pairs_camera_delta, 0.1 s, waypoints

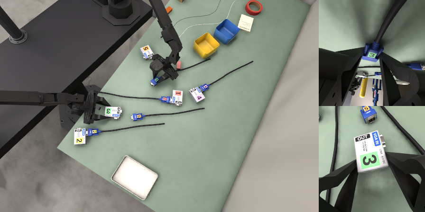R -240 28 1007, 66 27 70, -4 94 -33, 49. L -14 -132 1077, -45 59 67, 66 72 -20, 30. Camera 992, 7 -33 -94

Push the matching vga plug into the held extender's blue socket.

R: position x=+15 y=-27 z=-49 rotation rx=+5.9 ry=+7.8 rz=+4.6 grip=-10 | L: position x=+11 y=+9 z=-47 rotation rx=-0.7 ry=+0.1 rz=+0.5 grip=-10
